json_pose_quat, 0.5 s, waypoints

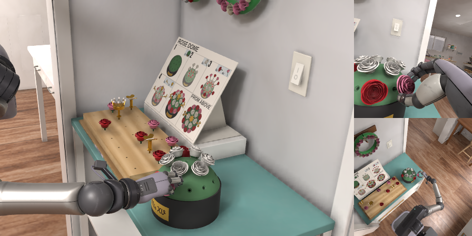R 399 -479 978, 63 50 -59, 78 -41 48, 35, tips 13 13 104, 20 62 105, 6 61 105, -8 36 47. Base. Camera 35 -1230 1503, 42 82 -39, 89 -45 3
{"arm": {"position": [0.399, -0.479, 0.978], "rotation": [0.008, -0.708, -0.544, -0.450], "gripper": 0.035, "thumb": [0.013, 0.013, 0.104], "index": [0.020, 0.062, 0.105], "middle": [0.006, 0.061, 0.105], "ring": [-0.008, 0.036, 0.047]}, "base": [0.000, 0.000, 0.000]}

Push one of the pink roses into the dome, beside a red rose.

{"arm": {"position": [0.409, -0.472, 0.970], "gripper": 0.021, "thumb": [0.014, 0.026, 0.103], "index": [0.019, 0.057, 0.104], "middle": [0.005, 0.054, 0.103]}}
